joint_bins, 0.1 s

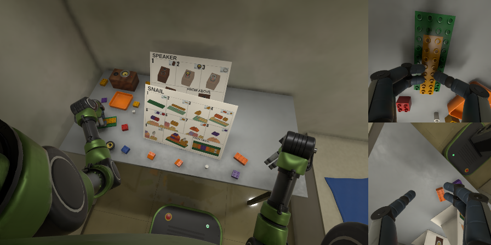R joints 10 -8 126 -18 -86 -150, 427 -307 910, -3 6 -100, -73 69 6, 56, tips 0 -37 145, 12 36 147, -12 36 147. L joints 40 16 75 14 -53 158, 517 558 781, 0 0 -100, 92 39 0, 14, tips 0 16 129, 12 -16 130, -12 -15 131. Torso joints 645. Base. Head 12 59. Camera 99 15 1635, 50 11 -86, 21 -98 0

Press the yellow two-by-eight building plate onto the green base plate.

128 128 128 128 128 128 113 128 128 128 128 128 128 128 128 128 128 128 128 128 128 128 11 128 127 128 128 128 128 128 129 128 128 128 128 128 128 128
